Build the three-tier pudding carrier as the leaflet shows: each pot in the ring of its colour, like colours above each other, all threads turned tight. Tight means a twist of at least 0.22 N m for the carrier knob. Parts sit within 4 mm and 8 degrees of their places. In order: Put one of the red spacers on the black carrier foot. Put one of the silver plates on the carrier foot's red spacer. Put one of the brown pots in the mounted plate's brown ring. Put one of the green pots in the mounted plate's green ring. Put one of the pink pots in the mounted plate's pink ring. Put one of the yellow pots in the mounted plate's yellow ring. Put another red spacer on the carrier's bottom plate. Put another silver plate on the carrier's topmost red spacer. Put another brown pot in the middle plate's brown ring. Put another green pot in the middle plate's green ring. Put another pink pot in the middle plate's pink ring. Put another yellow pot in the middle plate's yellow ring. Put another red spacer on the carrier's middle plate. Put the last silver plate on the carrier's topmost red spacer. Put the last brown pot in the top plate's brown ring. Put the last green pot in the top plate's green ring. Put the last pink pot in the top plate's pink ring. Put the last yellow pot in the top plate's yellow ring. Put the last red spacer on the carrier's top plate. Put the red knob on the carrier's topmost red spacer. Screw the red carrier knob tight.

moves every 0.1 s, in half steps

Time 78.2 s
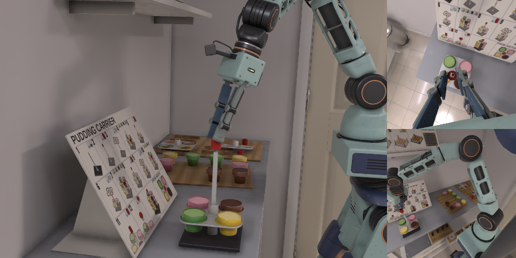C512 R516558504469594486459500591023e584463582

R500522500
R500514500
R500508500
hold
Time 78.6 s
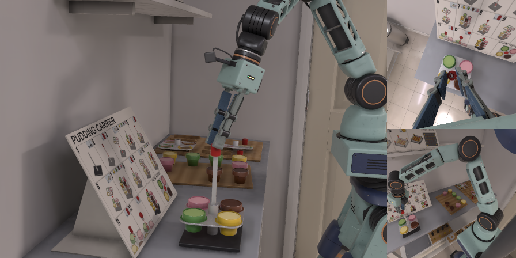C512 R516562504469594486459500591023e584463582

hold
hold
R500516500
R500538500
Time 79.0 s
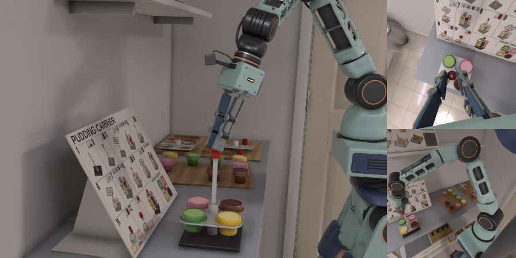C512 R516564504469594486459499591023e583464581

R498562498
R498578500
R498586498498500500500
R498584498
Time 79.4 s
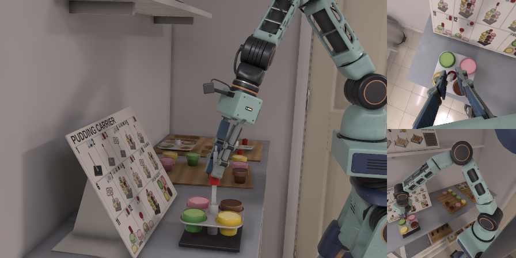C512 R517581504469594487459500591023e578468578

R498566498e475524485
R498552498
R498534500
R498522498500500500515
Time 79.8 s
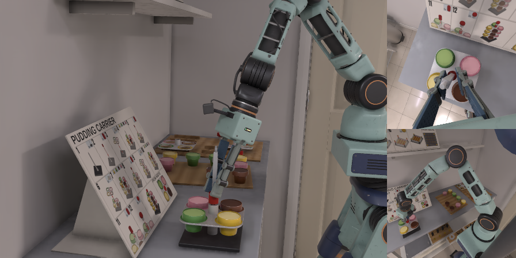C512 R517591504468594486459500591023e574472574

R498510498
hold
hold
R504496501
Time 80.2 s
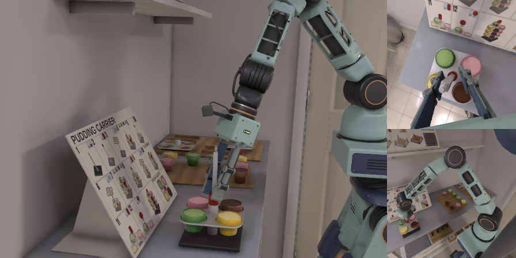C512 R516592504469594486459500591038e573473574

R514488508
R528476519
R543466541500502500500
R550464566502504500500
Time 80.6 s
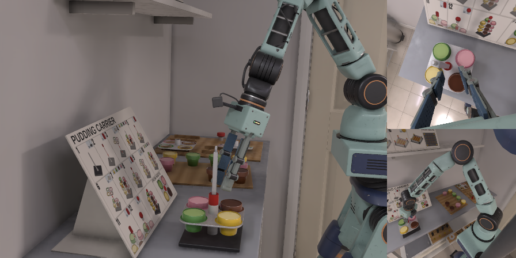C512 R523586510468594486460500592038e580467577

R538478588502506500500
R522494602500508500500
R511506606500510498500e539476545
R507508609502510498504e533482544
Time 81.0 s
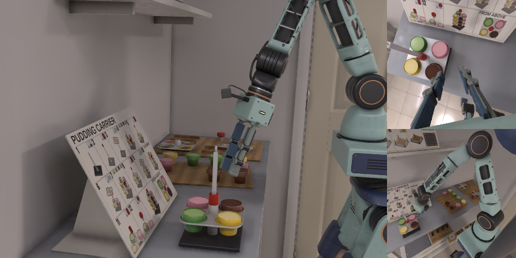C512 R528585532467594488466500594038e592458587

R505510607502510498500
R505510609502510500500
R505510609502510500500
R507508609502510500500
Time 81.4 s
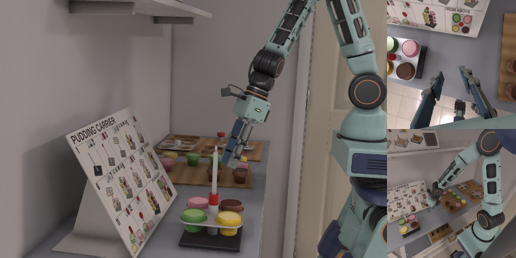C512 R529587556467594491473500596042e600455594

R507508607502512498500
R505508609502512498500
R497508609502510500500
R489508608500510500500e506506550
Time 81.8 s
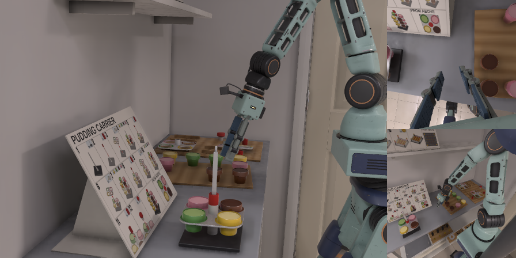C512 R530588580466594493481500598042e605454602

R478508606500510500500e497512558
R470508606502510500500e493516556
R467506602502512500500
R467506604502512500500
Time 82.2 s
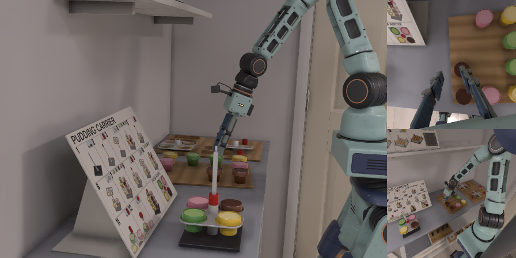C512 R523590602466594496489501599042e604457615

R465506605502510500500
R465508603502510502500
R465508601500512502500
R467506602500512500500
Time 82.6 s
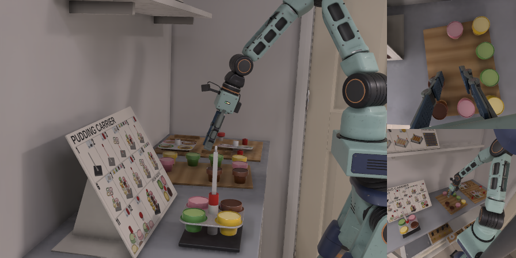C512 R515592625466594498497501600042e602463628

R465506605502510500500e495534558
R467506600502510502500
R465506603500510502500
R467508600500510502500
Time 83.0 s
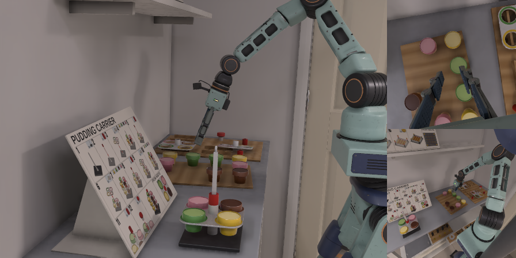C512 R508594647466594501504501600042e601472641

R467508602502512502500
R465506603502512500500
R465506603502510500500
R467508602502510502500e486552542
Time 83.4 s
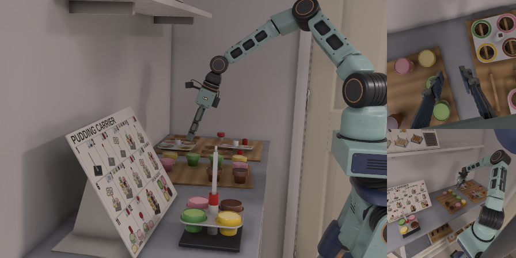C512 R501596670467594504511500599042e597482650

R467508600500510502500
R465506603500512502500
R465506601502512502500
R466506598502510502500
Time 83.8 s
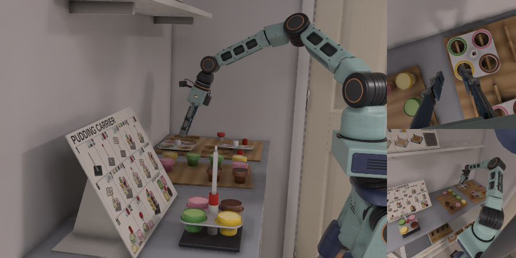C512 R493597692467594506519501598042e593495658

R469508594502510502500
R473508583502508502500
R479504559502506502500
R487502537502504502500
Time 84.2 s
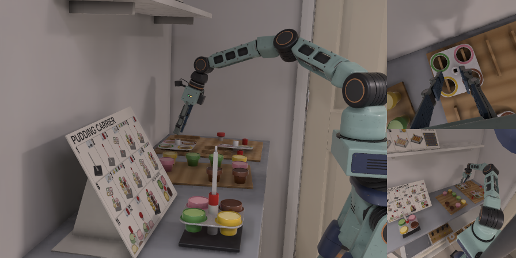C512 R488599708467594508524500597042e585509661

R493500518
hold
R498498500
R498498500500502500500
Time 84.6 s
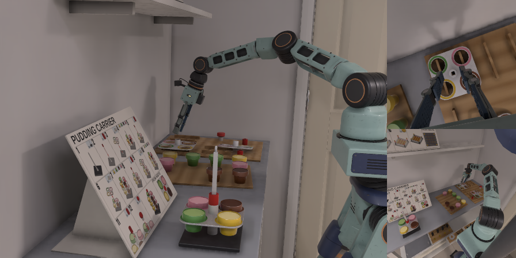C512 R487598710467594509525500597042e584511661

hold
hold
R498514502
R498528502
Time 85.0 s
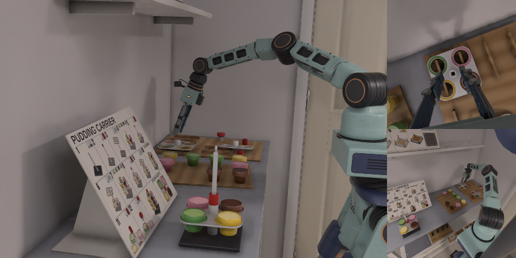C512 R487601710467594509526500597042e584512661

R498542502
R500544502
R500538502
R500526500
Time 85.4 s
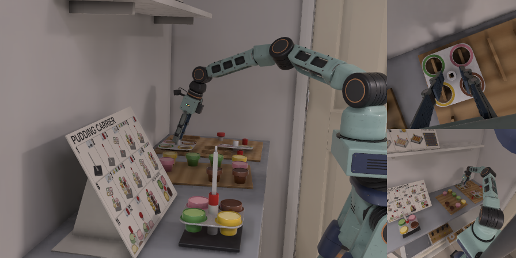C512 R487609710467594509526500597042e582516661

R500514500
hold
hold
R500498500500500500471
hold
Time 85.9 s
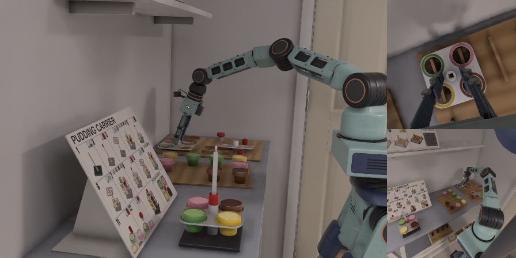C512 R487610710467594509525500597042e582517661

hold
hold
R500500500
hold
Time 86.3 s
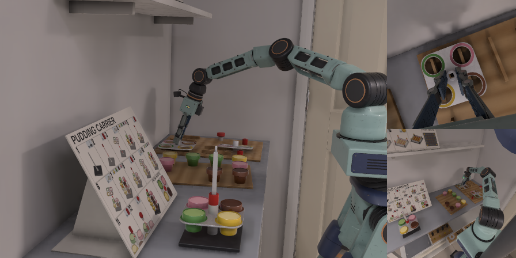C512 R487610710467594509525500597023e582517661

R500498498
R501482496e509490502
R502460487
R508440466
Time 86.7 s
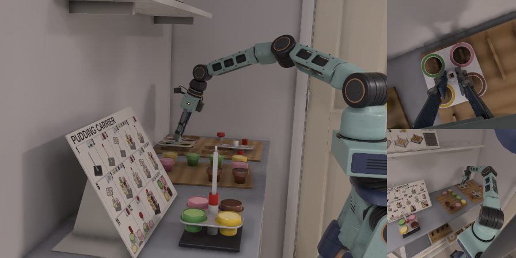C512 R487605708467594509526500597023e584514662

R510430439500498500500
R515434420
R519448409
R520460402
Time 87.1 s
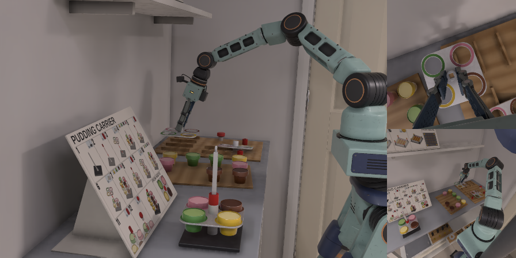C512 R491592690467594509525499597023e590495656

R519464400e523432463
R519468398e521440459
R519472398e515442454
R518472395e513444451
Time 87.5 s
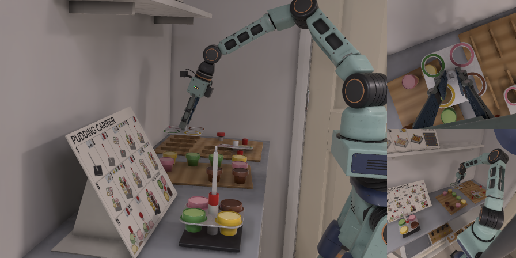C512 R495585668467594509525500597023e594480646

R518472397
R519474398500498498500
R518474397
R520472396
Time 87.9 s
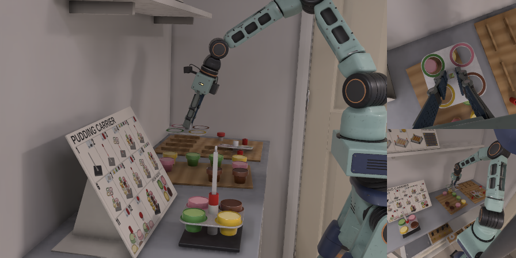C512 R499579645467594509525499597023e597468633

R521472398
R519472398
R519474400e517472452
R519474398
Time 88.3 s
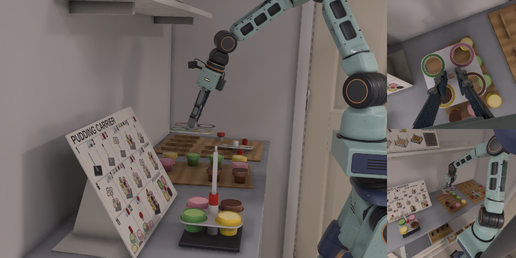C512 R504573623467594509525499597023e600460620

R520472396498498500500
R520472394
R519474400
R519474398
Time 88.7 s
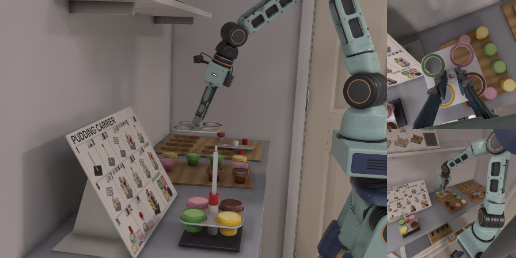C512 R508567601467594509524500597023e605455608

R519472398
R519472398
R519472400
R519472398e506494476
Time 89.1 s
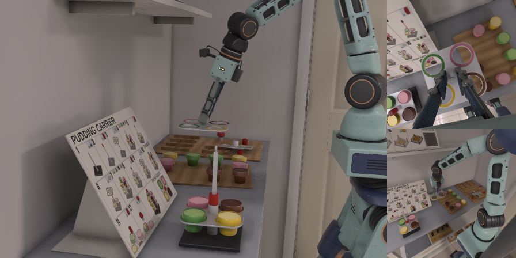C512 R512561578467594509524500597023e608453599

R521472398
R519474400
R519474398
R519472398
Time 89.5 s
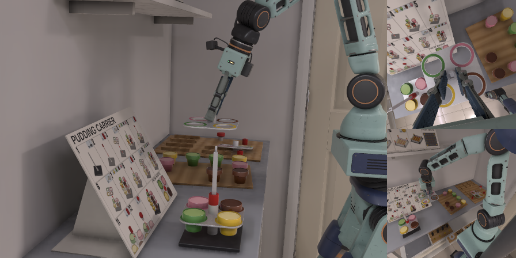C512 R516555556467594509524499597023e607452594

R519472400498498500500
R518474405
R516478417
R511484441
